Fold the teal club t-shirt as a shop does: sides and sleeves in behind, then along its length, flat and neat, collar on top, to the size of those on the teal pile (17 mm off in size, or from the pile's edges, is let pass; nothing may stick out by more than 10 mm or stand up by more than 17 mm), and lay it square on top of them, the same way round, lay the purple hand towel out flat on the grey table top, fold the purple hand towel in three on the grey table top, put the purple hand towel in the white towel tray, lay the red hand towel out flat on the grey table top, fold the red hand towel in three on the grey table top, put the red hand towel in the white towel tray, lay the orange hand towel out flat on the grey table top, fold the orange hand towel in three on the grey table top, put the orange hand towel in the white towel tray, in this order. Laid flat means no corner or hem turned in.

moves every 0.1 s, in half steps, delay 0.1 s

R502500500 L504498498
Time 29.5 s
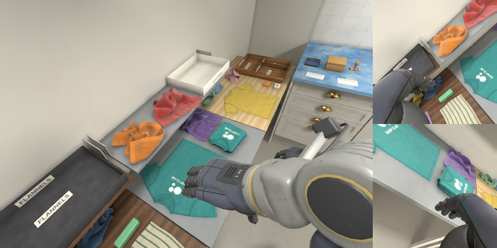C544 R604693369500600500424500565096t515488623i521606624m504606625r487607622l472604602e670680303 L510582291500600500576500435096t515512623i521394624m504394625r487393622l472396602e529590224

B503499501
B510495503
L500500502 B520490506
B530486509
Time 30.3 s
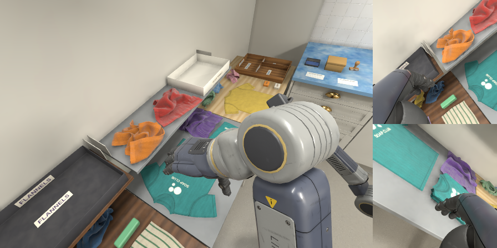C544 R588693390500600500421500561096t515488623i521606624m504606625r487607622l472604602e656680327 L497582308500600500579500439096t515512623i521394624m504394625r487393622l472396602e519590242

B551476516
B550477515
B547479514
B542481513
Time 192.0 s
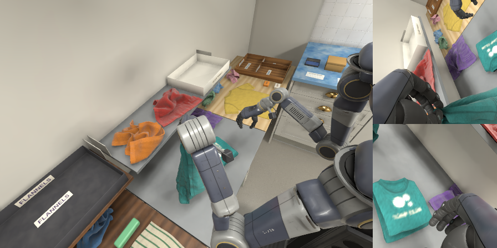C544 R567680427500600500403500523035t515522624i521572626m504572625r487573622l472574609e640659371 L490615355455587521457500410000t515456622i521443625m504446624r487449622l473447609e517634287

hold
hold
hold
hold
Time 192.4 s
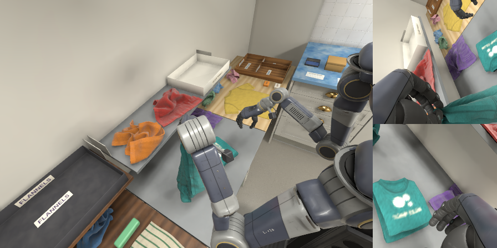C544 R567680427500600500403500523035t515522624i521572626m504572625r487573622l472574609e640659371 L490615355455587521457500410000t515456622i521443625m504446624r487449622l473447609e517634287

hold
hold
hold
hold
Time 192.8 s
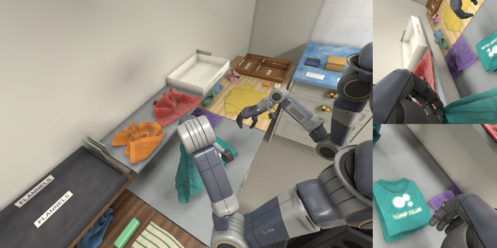C544 R567680427500600500403500523035t515522624i521572626m504572625r487573622l472574609e640659371 L490615355455587521457500410000t515456622i521443625m504446624r487449622l473447609e517634287

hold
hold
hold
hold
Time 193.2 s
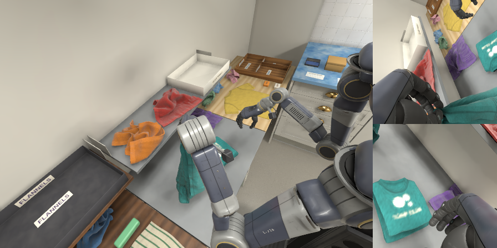C544 R567680427500600500403500523035t515522624i521572626m504572625r487573622l472574609e640659371 L490615355455587521457500410000t515456622i521443625m504446624r487449622l473447609e517634287

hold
R474518494500506500500t500497500i500503500m500503500r500503500l500503500
R448534490500514500500t500496500i500504500m500504500r500504500l500504500
R438540488500516500500t500494500i500506500m500506500r500505500l500506500
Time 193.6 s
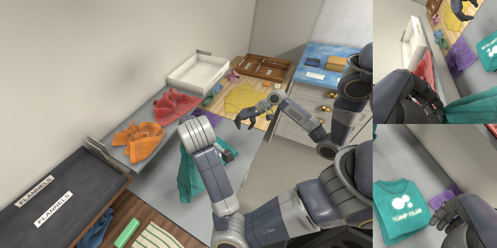C544 R561684426500600500404500528040t515520624i521574626m504574625r487575622l472577609e640659372 L490615355455587521457500410000t515456622i521443625m504446624r487449622l473447609e517634287

R440538490500516502500t500497500i500503500m500503500l500503500
R446538490500516502500t500494500i500505500m500505500r500505500l501505500
R450538490500516500500t500497500i500503500m500503500r500503500
R452536490502516500500t500494500i500506500m500506500r500506500l501504500
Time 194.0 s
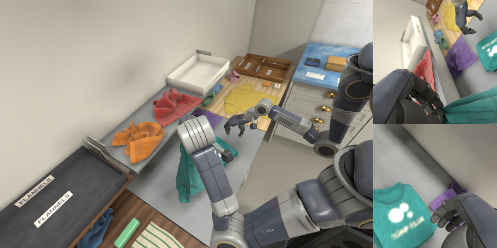C544 R549693424500600500408501540051t514514624i521580626m504580625r487580622l473583609e637659375 L490615355455587521457500410000t515456622i521443625m504446624r487449622l473447609e517634287

R456536492502516502500t501497500i500503500m500503500r500503500
R460534492500516502500t501493500i500507500m500506500r500507500l500506500
R462534492500516502500t500497500i500503500m500503500r500503500l500504500
R466534494500516500500t500493500i500507500m500507500r500507500l500504499
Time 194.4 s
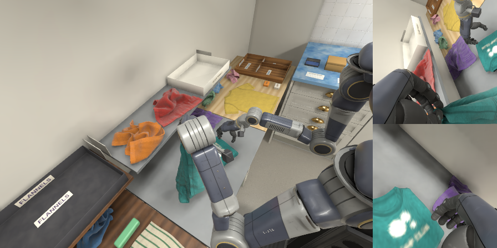C544 R539701422500600500414500551063t515508624i521586626m504586625r487586622l473589609e633660379 L490615355455587521457500410000t515456622i521443625m504446624r487449622l473447609e517634287

R470532496500516500500t500496500i500503500m500504500r500503500l500502499
R474532496500516502500t500493500i500507500m500507500r500507500l499507498
R478532496500514502500t500496500i500504500m500504500r500504500l499507498
R484530498500516500500t500493500i500507500m500506500r500507500l500507497
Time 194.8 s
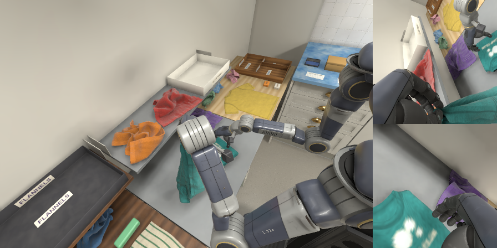C544 R532709422500600500420500560076t515502624i521593626m504593625r487593622l473592608e628660381 L490615355455587521457500410000t515456622i521443625m504446624r487449622l473447609e517634287

R486530498500516500500l500506498
R488532500m500503500
R492530500
R494530500
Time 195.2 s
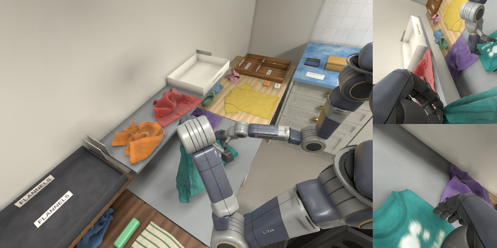C544 R529716421500600500425500566085t515497624i521597626m504596625r487597622l473597606e625659382 L490615355455587521457500410000t515456622i521443625m504446624r487449622l473447609e517634287

R494528500
R496524500
R500522500
R502520500
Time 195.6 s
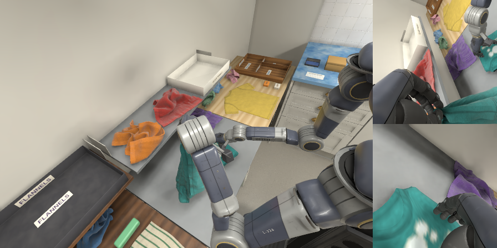C544 R528722421500600500425500566085t515496624i521597626m504597625r487597622l473597606e623659383 L490615355455587521457500410000t515456622i521443625m504446624r487449622l473447609e517634287

R502516500
R502514500
R502512500
hold
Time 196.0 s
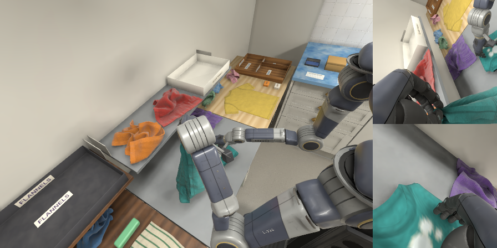C544 R528725421500600500425500566085t515496624i521597626m504597625r487597622l473597606e623659383 L490615355455587521457500410000t515456622i521443625m504446624r487449622l473447609e517634287

hold
hold
R502502500
hold
R502502500500498500500
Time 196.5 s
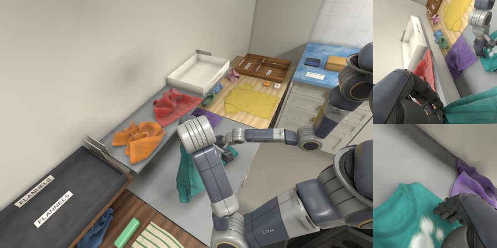C544 R528726422500600500425500566085t515496624i521597626m504597625r487597622l473597606e623659383 L490615355455587521457500410000t515456622i521443625m504446624r487449622l473447609e517634287

R504500502500496500500
R506498504500496500500
R506498504502496500500
R506500504500496500500
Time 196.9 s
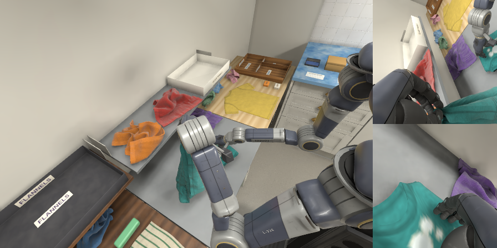C544 R528726422500600500423500564085t515496624i521597626m504597625r487597622l473597606e623659383 L490615355455587521457500410000t515456622i521443625m504446624r487449622l473447609e517634287

R508500506500494500500
R510500510500494500500
R512500512500496500500
R514498512500496502500
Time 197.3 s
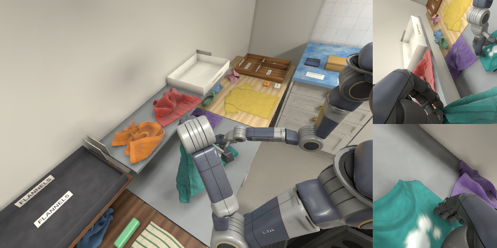C544 R530726424500600500420500561085t515496624i521597626m504597625r487597622l473597606e624659383 L490615355455587521457500410000t515456622i521443625m504446624r487449622l473447609e517634287

R514498512500494502500
R514498516
R514498518500496500500
R516500518500494500500
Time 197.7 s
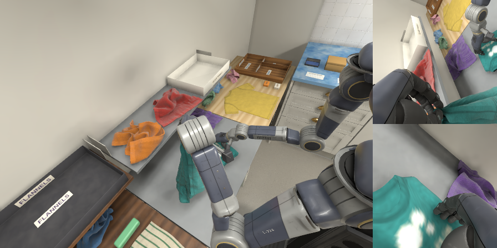C544 R533726428500600500418500558085t515496624i521597626m504597625r487597622l473597606e626659383 L490615355455587521457500410000t515456622i521443625m504446624r487449622l473447609e517634287

R518500518500494500500
R520500520500496500500
R522500522500496500500
R522500526500496500500
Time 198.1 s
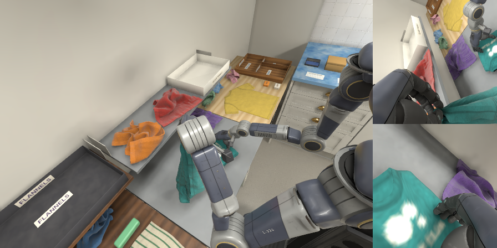C544 R536726432500600500416500554085t515496624i521597626m504597625r487597622l473597606e627659383 L490615355455587521457500410000t515456622i521443625m504446624r487449622l473447609e517634287

R522498526500496500500
R524498526500494500500
R524498528500494500500
R526498530500496500500
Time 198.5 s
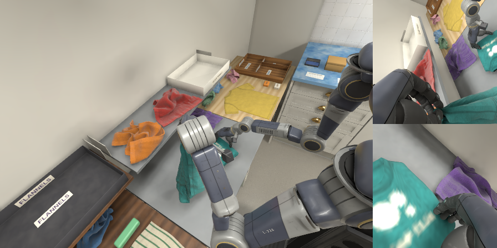C544 R541726438500600500414500551085t515496624i521597626m504597625r487597622l473597606e627659383 L490615355455587521457500410000t515456622i521443625m504446624r487449622l473447609e517634287

R526500532500496500500
R528500532500496500500
R528498532500496500500
R530498534500494500500
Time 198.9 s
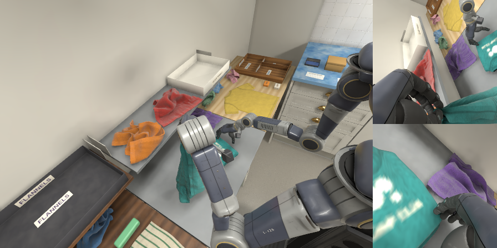C544 R547726445500600500412500548085t515496624i521597626m504597625r487597622l473597606e627659383 L490615355455587521457500410000t515456622i521443625m504446624r487449622l473447609e517634287

R532500536
R534500536500496500500
R532498536500494500500
R518498524
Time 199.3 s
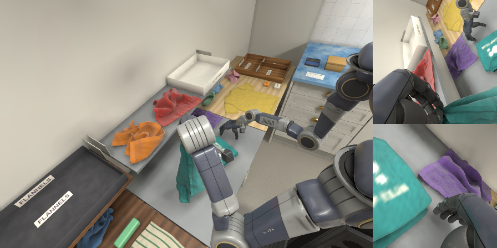C544 R553726453500600500410500545085t515496624i521597626m504597625r487597622l473597606e626659385 L490615355455587521457500410000t515456622i521443625m504446624r487449622l473447609e517634287

hold
R502500498
hold
R502496496
R498490494
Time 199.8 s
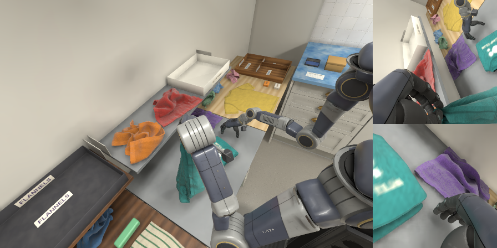C544 R554726454500600500410500544085t515496624i521597626m504597625r487597622l473597606e626659386 L490615355455587521457500410000t515456622i521443625m504446624r487449622l473447609e517634287

R494482490
R490478486
R488480482
R486484482
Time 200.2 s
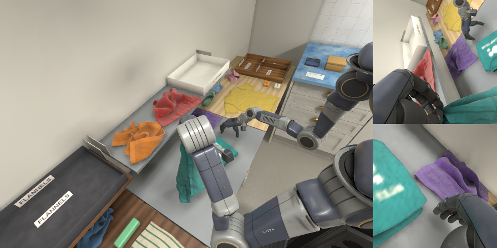C544 R552722452500600500410500544085t515496624i521597626m504597625r487597622l473597606e627659385 L490615355455587521457500410000t515456622i521443625m504446624r487449622l473447609e517634287

R486490480
R482496476500506500500
R478498470500510500500
R474498464500510500500
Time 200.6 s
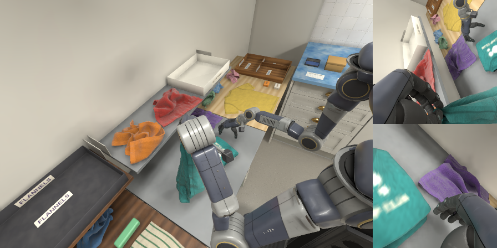C544 R548721447500600500412500547085t515496624i521597626m504597625r487597622l473597606e627659383 L490615355455587521457500410000t515456622i521443625m504446624r487449622l473447609e517634287

R470498460500512500500
R468498458502512500500
R466500454500510500500
R466500454500512500500
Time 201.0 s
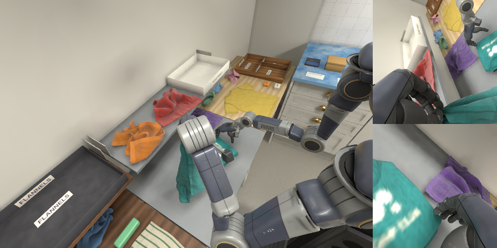C544 R541720438500600501416500554085t515496624i521597626m504597625r487597622l473597606e628659382 L490615355455587521457500410000t515456622i521443625m504446624r487449622l473447609e517634287

R466498456500512502500
R468498458500512502500
R472500462500512500500
R478500468500512500500
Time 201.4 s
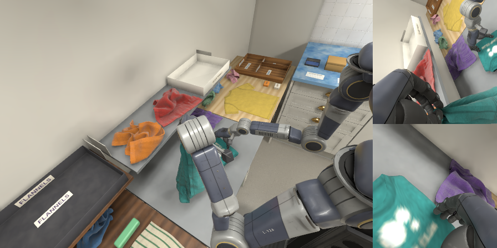C544 R534721429500600501421500562085t515496624i521597626m504597625r487597622l473597606e626659383 L490615355455587521457500410000t515456622i521443625m504446624r487449622l473447609e517634287

R482498474500510500500
R488502480498506500500
R492506486
R492510488
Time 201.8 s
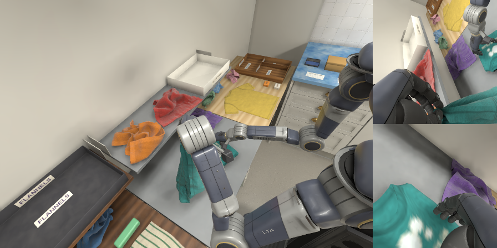C544 R530721424500600500425500566085t515496624i521597626m504597625r487597622l473597606e624659383 L490615355455587521457500410000t515456622i521443625m504446624r487449622l473447609e517634287

R494514490
R498516492
R498514496
R500512498
